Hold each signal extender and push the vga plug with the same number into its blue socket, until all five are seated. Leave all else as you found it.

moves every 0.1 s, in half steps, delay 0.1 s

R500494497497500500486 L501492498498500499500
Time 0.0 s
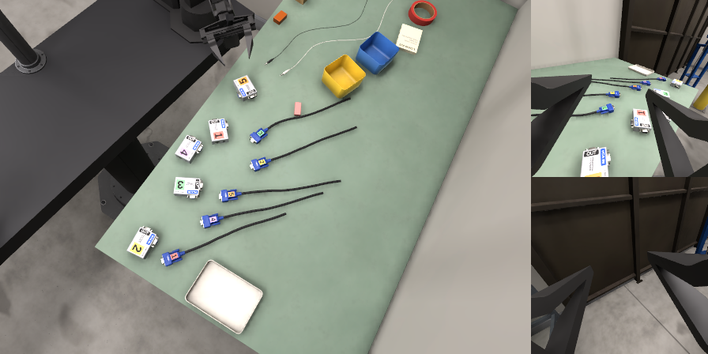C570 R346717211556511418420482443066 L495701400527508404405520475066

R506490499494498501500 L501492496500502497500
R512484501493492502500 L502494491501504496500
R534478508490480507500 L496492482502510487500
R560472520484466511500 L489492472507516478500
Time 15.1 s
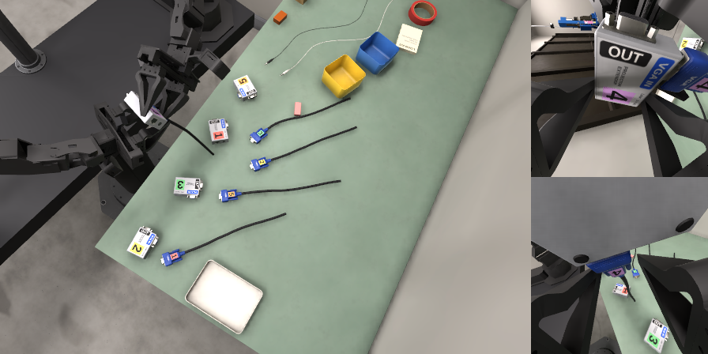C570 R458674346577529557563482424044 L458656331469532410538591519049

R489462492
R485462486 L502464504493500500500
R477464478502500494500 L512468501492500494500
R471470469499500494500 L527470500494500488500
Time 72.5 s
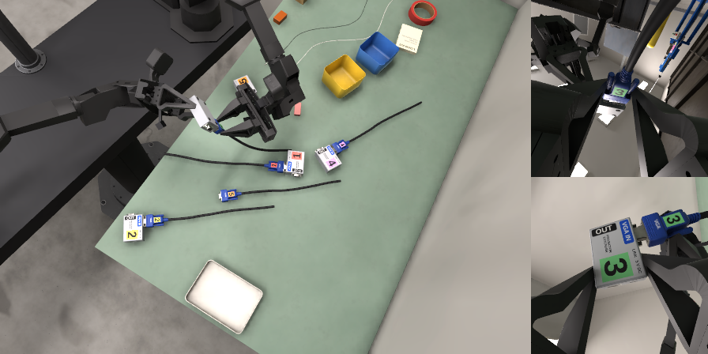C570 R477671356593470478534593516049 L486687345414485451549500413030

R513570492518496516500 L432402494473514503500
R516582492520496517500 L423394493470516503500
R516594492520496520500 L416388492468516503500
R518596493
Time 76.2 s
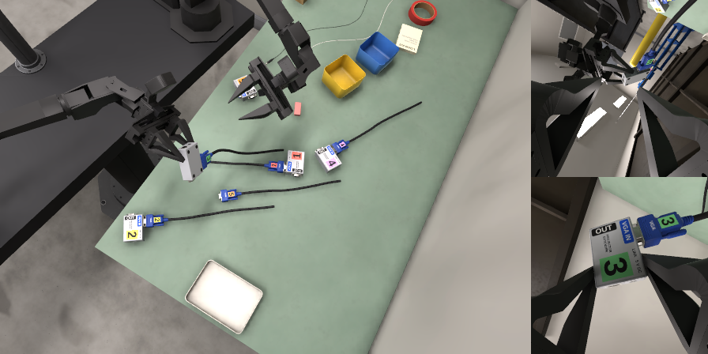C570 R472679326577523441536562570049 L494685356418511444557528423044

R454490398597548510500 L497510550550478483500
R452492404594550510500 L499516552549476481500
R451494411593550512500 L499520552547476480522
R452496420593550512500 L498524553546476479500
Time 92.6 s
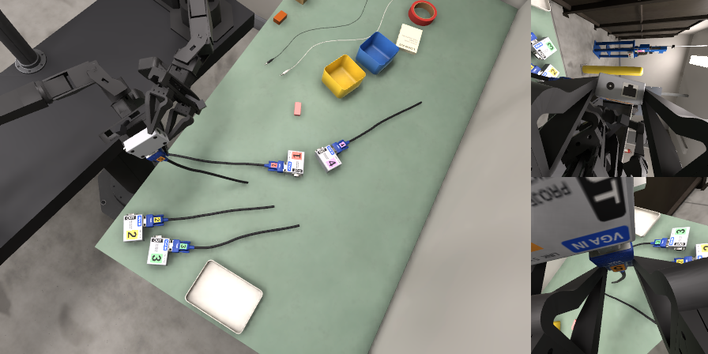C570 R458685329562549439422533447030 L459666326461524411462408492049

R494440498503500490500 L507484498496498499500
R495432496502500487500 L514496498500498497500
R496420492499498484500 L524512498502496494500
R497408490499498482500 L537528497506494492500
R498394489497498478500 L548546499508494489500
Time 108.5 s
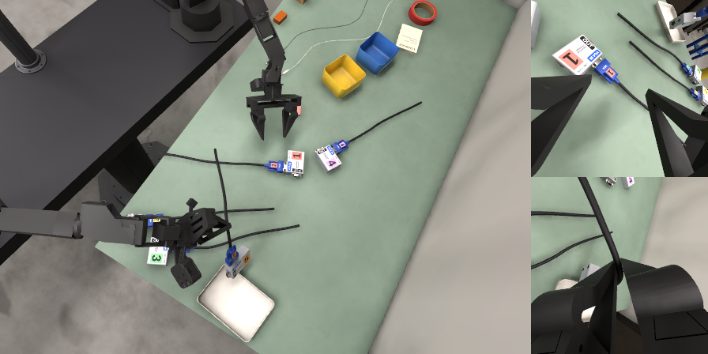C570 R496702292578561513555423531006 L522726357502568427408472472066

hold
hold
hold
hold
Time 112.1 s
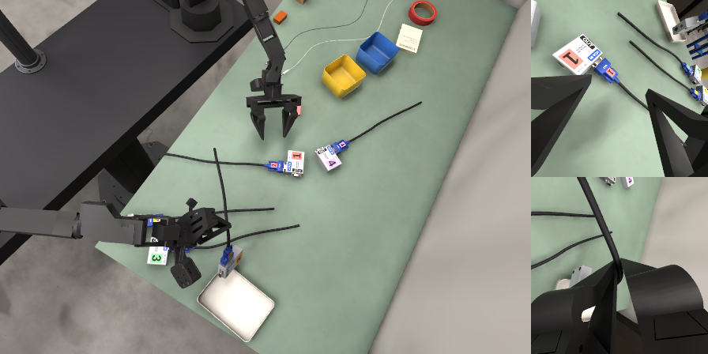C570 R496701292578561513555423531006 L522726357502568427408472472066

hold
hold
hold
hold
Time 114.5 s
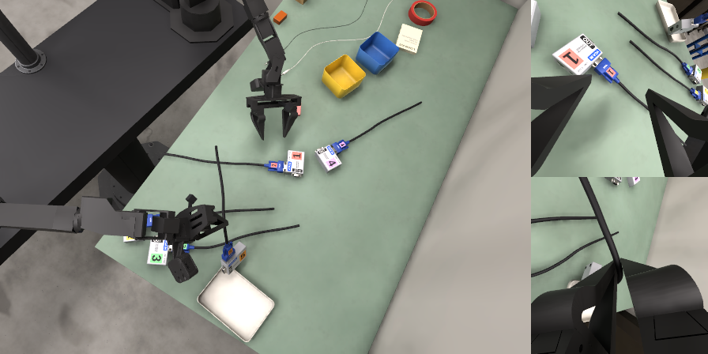C570 R493703296575566510562426526006 L522726357502568427408472471066

R442432574503522510500
R434434578503524512500
R430434580504528515500
R429438579505532516500
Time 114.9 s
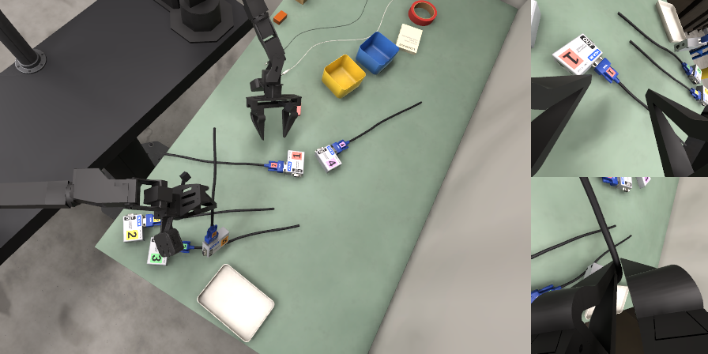C570 R484702307567574502573433514006 L522726357502568427408472471066

R430464577507534520500
R434486578507534520500
R443496580511530518500
R451508583514526515500
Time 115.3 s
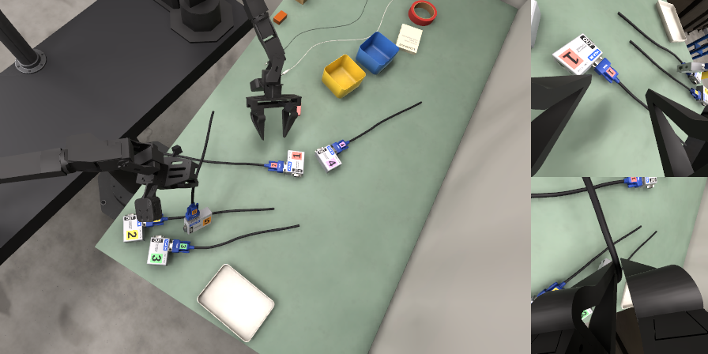C570 R474705319555583494583445498006 L522726357502568427408472471066

R466522589516520512500
R481532593517514508500
R495536601517506500500
R504540602518502496500
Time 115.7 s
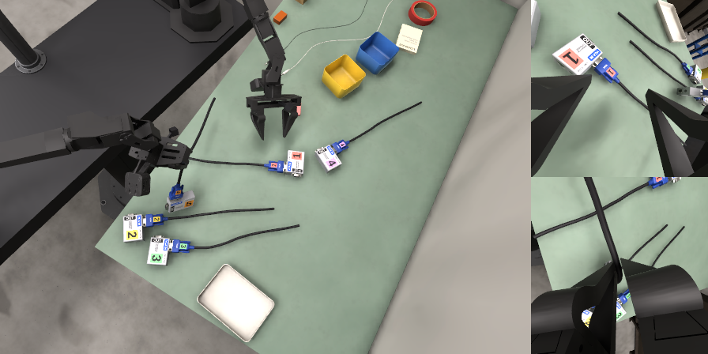C570 R466712334545589495587455481006 L522726357502568427408472471066

R508550600518500493500
R512556591516500492500
R515554584513500490500
R515554581511498488500
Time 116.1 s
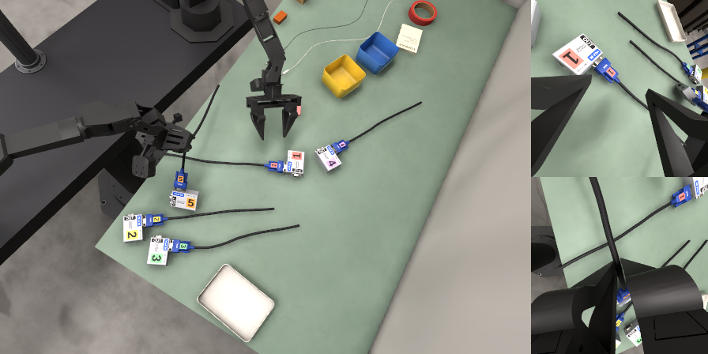C570 R466723349545589502587456477006 L522726357502568427408472471066

R512554574
R511550563506496489500
R510540547
R511530536503498490500
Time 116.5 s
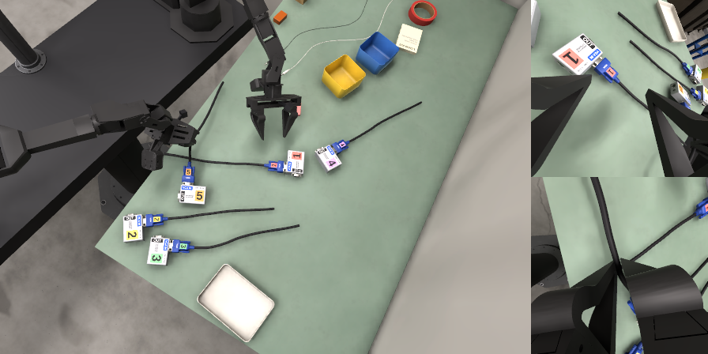C570 R467736360547588504586455476006 L522726357502568427408472471066

R508522526
R506516519502498494500
R504506515
R502502511
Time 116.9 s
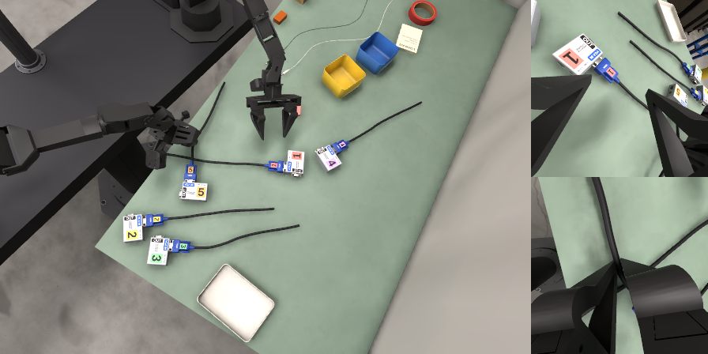C570 R467743362549587505585454476006 L522726357502568427408472471066

R503494510
R503490510501498496520
hold
hold
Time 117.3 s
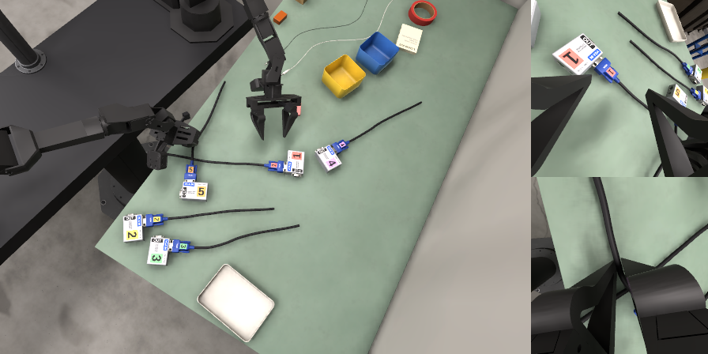C570 R467744363549587505585453476026 L522726357502568427408472471066

R501488508
hold
hold
R508466506504500495500 L498480496494496501486
R511444508503500492500 L491470496491492506500
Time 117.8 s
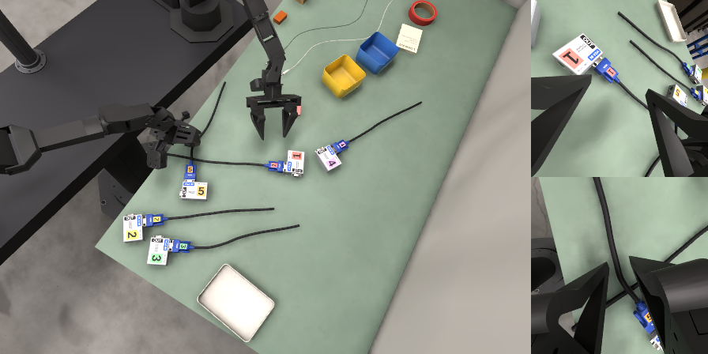C570 R467744363549587505585453477026 L522726357502568427408472471066

R510432507 L475468496487482518500
R508420506504498491500 L460462497482474531500
R507406498503498490500 L443460500476462549500
R506384489502498487540 L434460501473452563500
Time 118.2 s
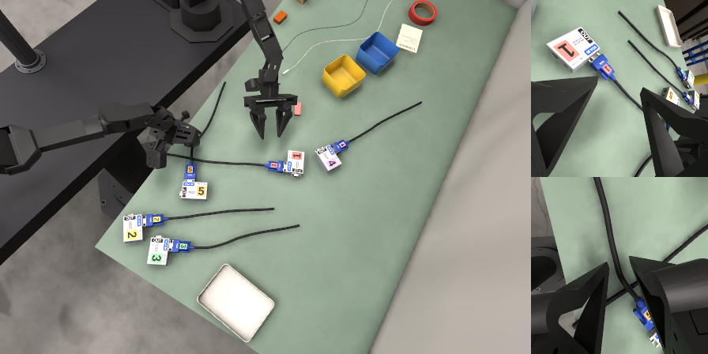C570 R467743363548587504586454477026 L518726358501565424416460464052

R501374471498498489500 L426460499472446571500
R497370453496498489500 L422462494471444576500
R499368432493496490500 L420464490473444577500
R500370416490496487500 L422468487475444576500
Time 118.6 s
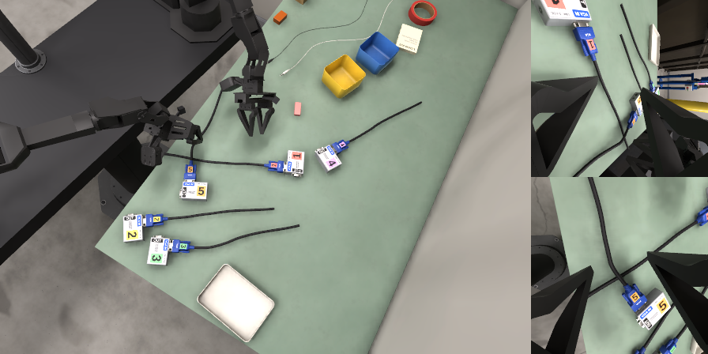C570 R465731359550587503585452480066 L506724358501556417451428451052

R501372401487496488500 L425472484478444576500
R498376392484496488500 L426476479479442574500
R495380386484494488500 L432478474485440574500
R493384382484494488500 L435482469493440572500
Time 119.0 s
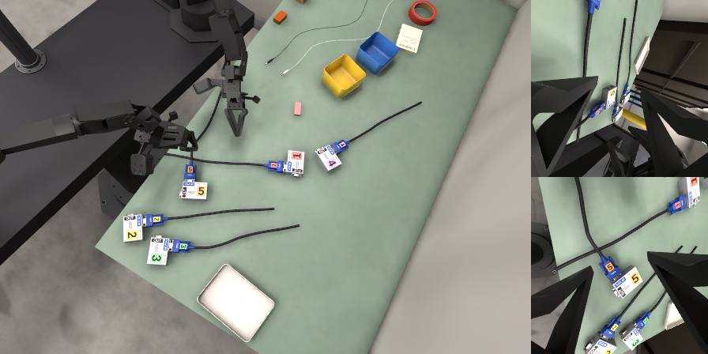C570 R465719344552585497585448487066 L494723356506549413502413451052

R490390383481494488500 L435494469505440574500
R487396383480496490500 L435502467514442575500
R482406387479496492500 L430504463522446578500
R478414389480496493500 L427508461525450581500
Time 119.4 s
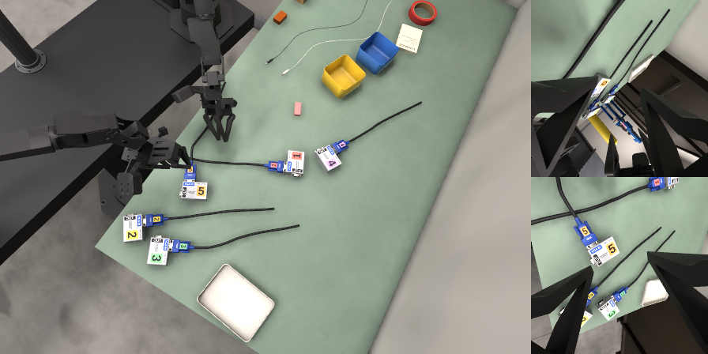C570 R463709328554584490584446496066 L485725352512556418545423454052

R480424406483498492500 L437508463522456571500
R485436424488498493500 L451502466518462556500
R487444443490498493500 L463498470516468542500
R489450454492498494500 L465496469515472534500
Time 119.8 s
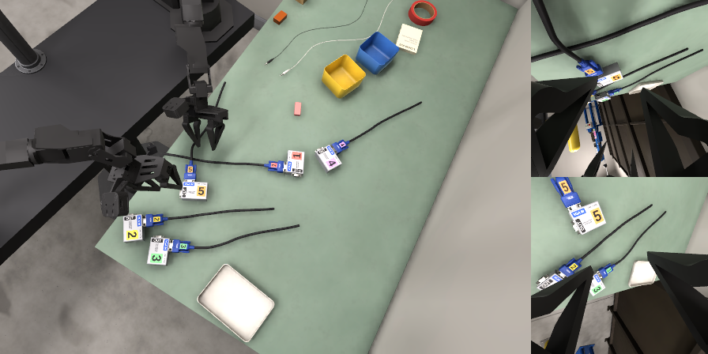C570 R460702312554582482584446503066 L474729348505572431585460465052

R489450454492498494500 L463500465518470533500
R489448452490498493500 L459506457522460541500
R489450454492500494500 L458512456523458542500
R491454466495500494500 L461514459521462533500
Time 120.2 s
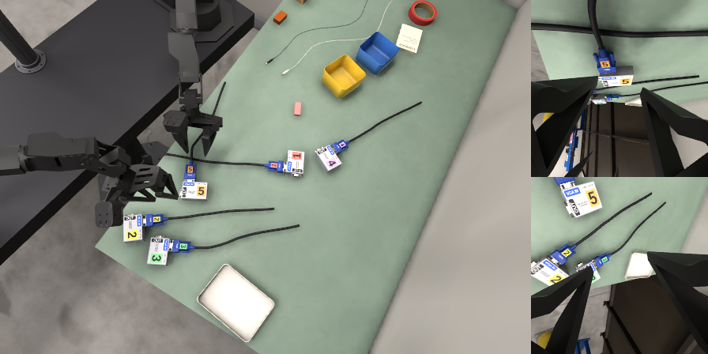C570 R459700305554582478584447507066 L468731343502581441597484481052

R494460478 L472508467513474522500
L482502474506486512500
L492494481501494506500
hold
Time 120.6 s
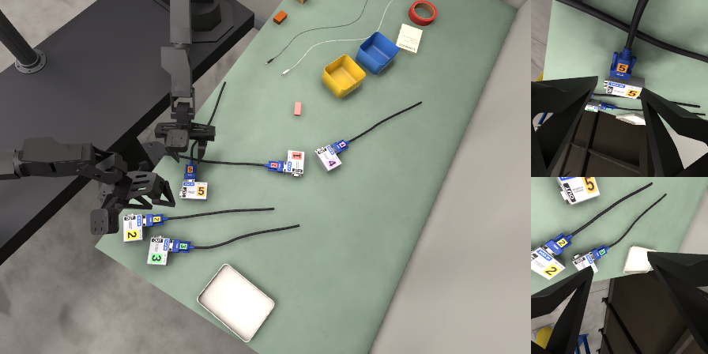C570 R458700302553582477585447508066 L464735340499586449600498494052

hold
R498460496
hold
L497492490
L499502492497500500500
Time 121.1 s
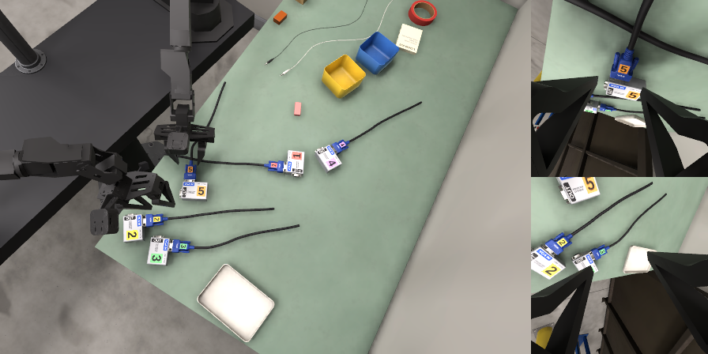C570 R458700302553582477585447508066 L463735340499586450600498495052

L498516486
L498526479496498499500
L498532476
L497530473493498500500
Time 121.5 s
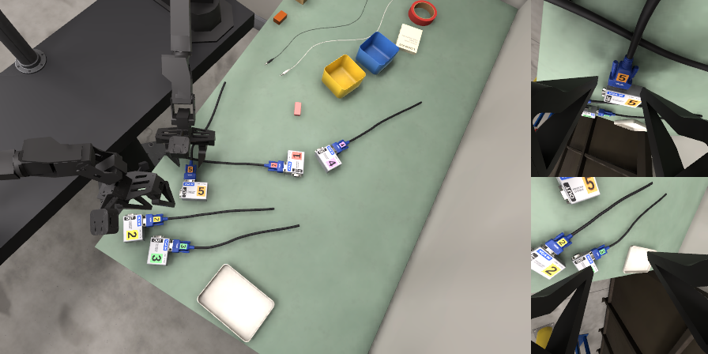C570 R458700302553582477585447508066 L464741339500587451600498496052

L495520476
L496510479493500500460
L496498482493500500460
L498490483493500500460
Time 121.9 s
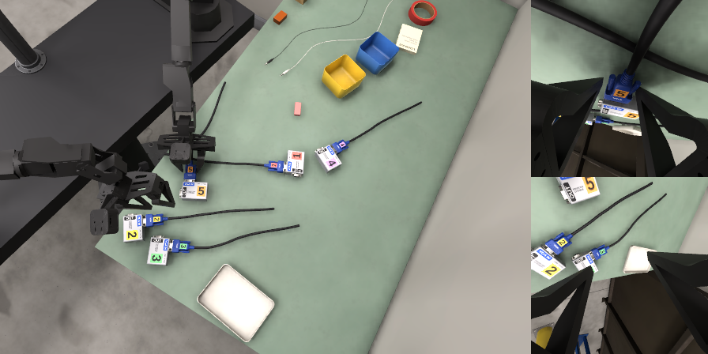C570 R458700302553582477585447508066 L463746337500586450600498497030

hold
hold
L497486488
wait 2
L496466485493500500500
L497446480490502500500
L497428480
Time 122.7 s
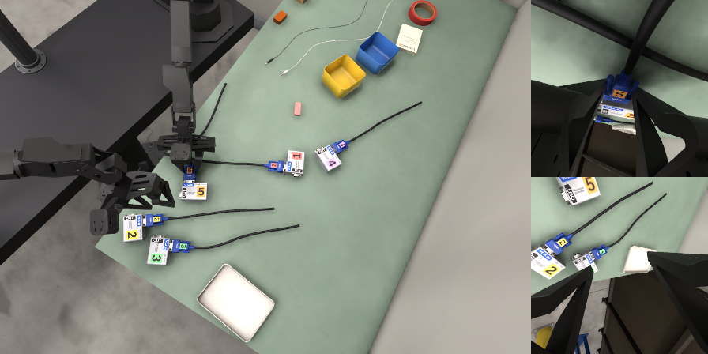C570 R458700302553582477585447508066 L463746337500586449600498497030

L498408483490504497500
R496460499 L500386490486510492500
R489458504499498492500 L503370500486518485500
R478452513498494493500 L504356508483530472500
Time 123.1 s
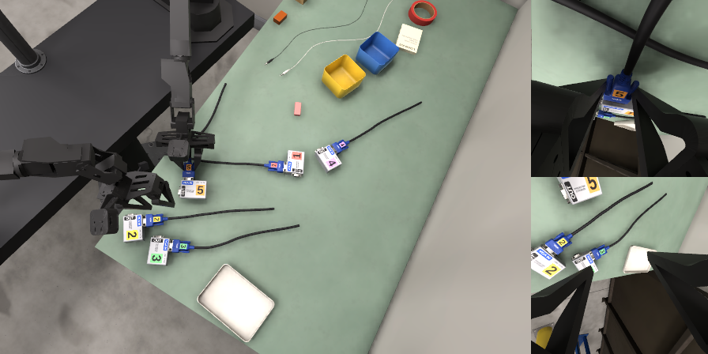C570 R458700302553582477585447508066 L464737338501586449600495493030

R465444527498490493500 L504352521483540462500
R449434545496482492500 L509352529482550454500
R436426559494476491500 L514356535482558447500
R429420575493472490500 L517364540481558441500
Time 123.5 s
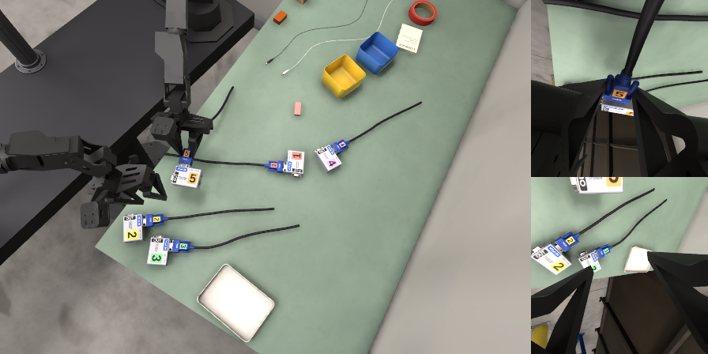C570 R451695307555581479584448515066 L465719342506582443590471468030

R432414589494468488500 L522372544484558438500
R445410604494464485500 L521380548485556436500
R461410613495462484500 L522384551487556433500
R482428621494464485500 L521392556490554433500
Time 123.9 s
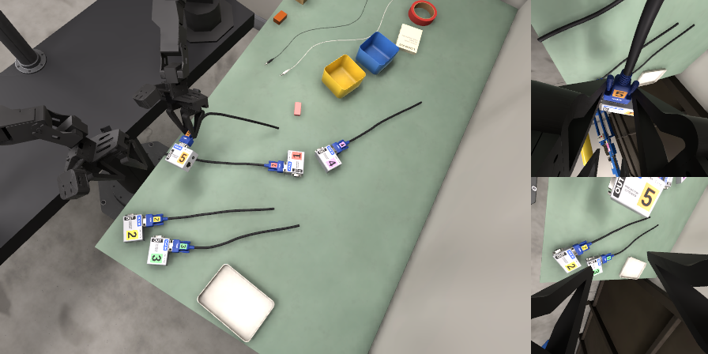C570 R442687323561578486577446533066 L469704350514576436560442444030

R503444627495466486500 L521398558491552431500
R523450627496470485500 L522408561494552431500
R537464625496474485500 L521416563495550429500
R546466616498478483500 L520426560497546433500
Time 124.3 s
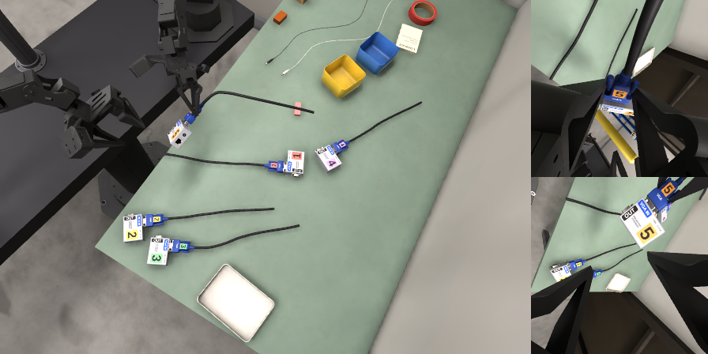C570 R444681343567574495567443547066 L473693359521569430515427433030

R553466609500480483500 L517436555498540439500
R556472596500484483500 L513446547500532450500
R555476581503486482500 L510456537499522462500
R547480557 L506466525496514475500
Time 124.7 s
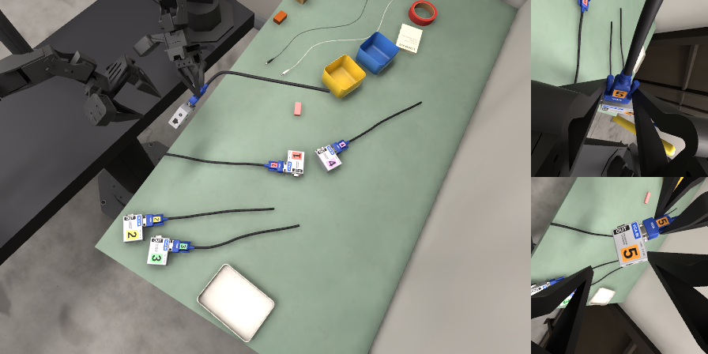C570 R452680359572570501558439554066 L475687367527563427479430432030

R540480537504494488500 L504472515496508485500
R527480520
R519480512
hold
